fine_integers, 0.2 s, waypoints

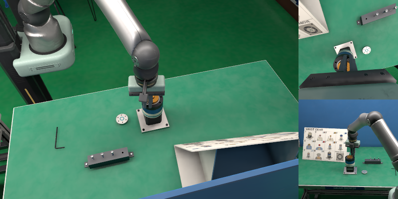R 390 -467 147, 0 0 -100, -98 22 0, 7. Camera 291 -962 827, 13 60 -79, 97 -23 -2
38982,-46736,14654,-19613,24533,-30,694

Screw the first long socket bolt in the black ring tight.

38567,-46455,14650,-9500,29946,-36,0
